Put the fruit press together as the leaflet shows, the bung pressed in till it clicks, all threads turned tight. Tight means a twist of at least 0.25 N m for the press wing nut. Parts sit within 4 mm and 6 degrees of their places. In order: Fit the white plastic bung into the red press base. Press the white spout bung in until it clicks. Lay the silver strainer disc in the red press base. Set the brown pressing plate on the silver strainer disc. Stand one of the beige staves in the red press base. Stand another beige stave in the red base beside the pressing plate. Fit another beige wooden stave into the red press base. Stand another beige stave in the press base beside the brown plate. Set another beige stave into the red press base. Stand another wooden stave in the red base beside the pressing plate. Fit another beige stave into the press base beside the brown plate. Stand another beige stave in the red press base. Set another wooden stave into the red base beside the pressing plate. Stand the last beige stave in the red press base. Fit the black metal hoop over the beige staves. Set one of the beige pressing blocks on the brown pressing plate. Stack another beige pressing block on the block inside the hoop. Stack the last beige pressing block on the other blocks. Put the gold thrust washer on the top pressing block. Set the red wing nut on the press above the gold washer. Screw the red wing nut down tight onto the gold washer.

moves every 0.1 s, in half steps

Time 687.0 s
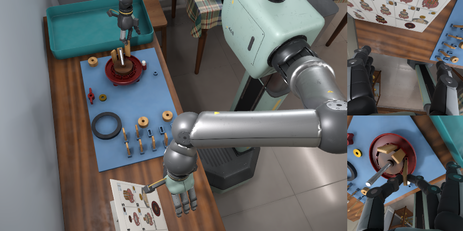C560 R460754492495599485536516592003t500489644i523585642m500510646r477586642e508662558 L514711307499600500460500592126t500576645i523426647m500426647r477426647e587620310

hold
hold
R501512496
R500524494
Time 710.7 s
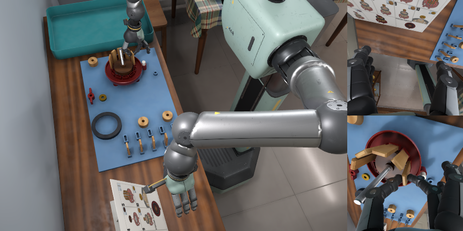C560 R466764483487599491582516555008t500486645i523578645m500512646r477577645e501663552 L514711307499600500460500592126t500576645i523426647m500426647r477426647e587620310

hold
Ri500504498r500504498
Ri500513493r500511494
R502494501i500514492m500501500r500518490
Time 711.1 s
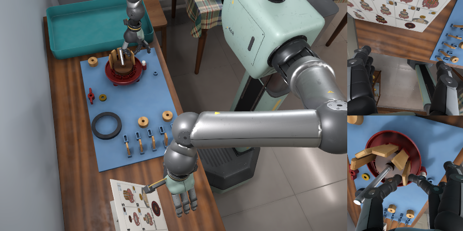C560 R466764483487599491582516555012t500484645i523584642m500514646r477582642e501663552 L514711307499600500460500592126t500576645i523426647m500426647r477426647e587620310

R502474501i500513491r500516490
R505452495i500511492r500511493
R525444476503502497500i500509493r500507494
R544448452504506495500t500499500i500506495m500501500r500505496
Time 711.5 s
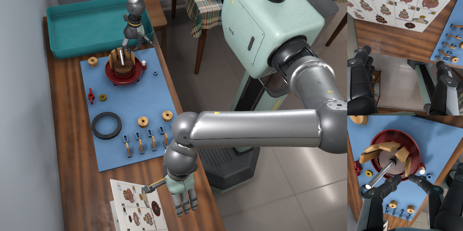C560 R468756481488599492583515554013t500484645i523600632m500515646r477599632e501661552 L514711307499600500460500592126t500576645i523426647m500426647r477426647e587620310

R560472434504506495500r500503497
R568494426504506493500i500503497
R574504421504508493500e433478411
R574506421504508493500t500499500m500501500e434478401
